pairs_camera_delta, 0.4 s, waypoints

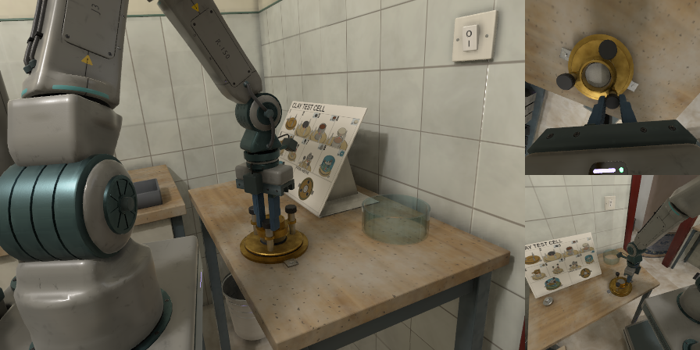R 11 96 673, 9 95 29, 79 11 -60, 24. Base. Camera 372, -9 -95 -30

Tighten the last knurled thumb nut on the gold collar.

position x=+1 y=-1 z=+0 rotation rx=+0.4 ry=+7.0 rz=+2.0 grip=-24
